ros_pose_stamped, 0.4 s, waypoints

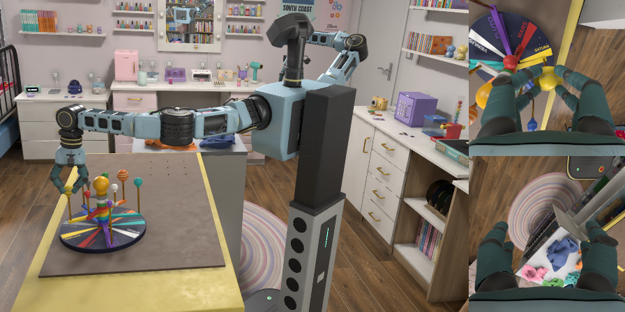R 354 -442 371, 0 0 -100, 0 100 0, 112, tips 19 -66 131, 19 66 131, -19 66 131, -19 -66 131. L 339 701 188, 7 9 -99, 48 87 11, 16, tips 20 18 130, 19 -14 129, -19 -18 129, -19 22 132. Base. Camera -796 1267 766, 61 -71 -36, -74 -67 5
right_pose: {position: {x: 0.3537, y: -0.4423, z: 0.3714}, orientation: {x: 0.000, y: 1.000, z: -0.001, w: 0.001}}
right_gripper: {position: 0.1117}
right_thumb: {thumb_x: 0.0186, thumb_y: -0.0659, thumb_z: 0.1311}
right_index: {index_x: 0.0186, index_y: 0.0657, index_z: 0.1312}
right_middle: {middle_x: -0.0186, middle_y: 0.0657, middle_z: 0.1312}
right_ring: {ring_x: -0.0186, ring_y: -0.0657, ring_z: 0.1312}
left_pose: {position: {x: 0.3394, y: 0.7014, z: 0.1878}, orientation: {x: 0.251, y: 0.966, z: 0.053, w: 0.024}}
left_gripper: {position: 0.0158}
left_thumb: {thumb_x: 0.0195, thumb_y: 0.0180, thumb_z: 0.1297}
left_index: {index_x: 0.0186, index_y: -0.0140, index_z: 0.1287}
left_middle: {middle_x: -0.0186, middle_y: -0.0176, middle_z: 0.1295}
left_ring: {ring_x: -0.0186, ring_y: 0.0220, ring_z: 0.1317}
base: {forward: 0.0000, left: 0.0000, turn_left: 0.000}

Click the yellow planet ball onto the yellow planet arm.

right_pose: {position: {x: 0.3541, y: -0.4420, z: 0.3711}, orientation: {x: 0.000, y: 1.000, z: -0.002, w: 0.002}}
left_pose: {position: {x: 0.3401, y: 0.7024, z: 0.1875}, orientation: {x: 0.252, y: 0.966, z: 0.058, w: 0.022}}
left_gripper: {position: 0.0352}
left_thumb: {thumb_x: 0.0184, thumb_y: 0.0248, thumb_z: 0.1312}
left_index: {index_x: 0.0186, index_y: -0.0269, index_z: 0.1321}
left_middle: {middle_x: -0.0186, middle_y: -0.0256, middle_z: 0.1318}
left_ring: {ring_x: -0.0186, ring_y: 0.0240, ring_z: 0.1307}
base: {forward: -0.0002, left: 0.0000, turn_left: 0.000}
